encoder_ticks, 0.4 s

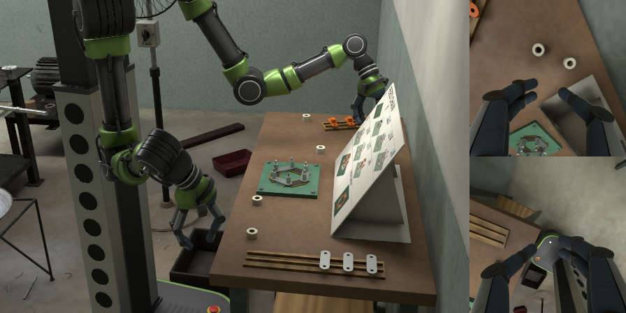R joints 43 -6 128 43 -110 116, 360 -385 97, 0 0 -100, -77 -64 0, 33, tips 0 -26 145, 12 24 146, -12 24 146. L joints 19 23 94 29 -88 138, 615 351 110, -1 -1 -100, 87 -50 0, 32, tips 0 25 146, 12 -24 147, -12 -24 147. Torso joints 656. Base. Camera 825 -1350 820, -32 84 -44, 94 35 -3
2539,1975,3510,2534,800,3372,33,0,-26,145,12,24,146,-12,24,146,2269,2304,3116,2382,1044,3614,32,0,25,146,12,-24,147,-12,-24,147,656,0,0,2048

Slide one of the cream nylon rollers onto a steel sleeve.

2540,1975,3511,2535,799,3371,32,0,-25,145,12,24,146,-12,24,146,2242,2384,2942,2331,1181,3662,32,0,25,146,12,-24,146,-12,-24,147,656,0,0,2048
